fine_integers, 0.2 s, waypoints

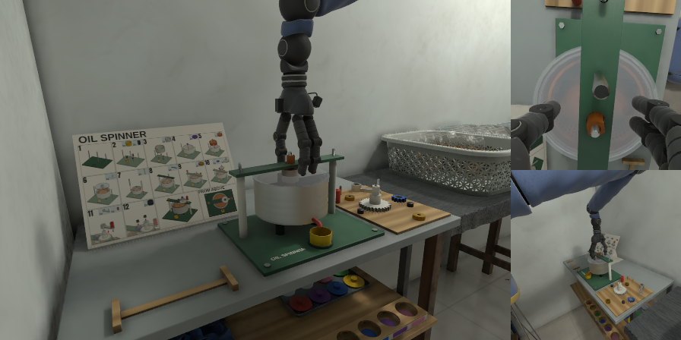R 762 -104 186, 1 1 -100, -93 37 -1, 94, tips 0 -59 182, 15 57 183, -15 57 183. Base. Camera 348 505 353, 65 -72 -25, -75 -66 -4
76226,-10375,18580,-17577,25883,5,9399,0,-5917,18213,1517,5714,18277,-1517,5749,18290,0,0,0

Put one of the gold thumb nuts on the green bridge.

76212,-10371,18592,-17579,25885,5,15230,0,-9217,17613,1517,8614,17877,-1517,8649,17890,1,-1,1
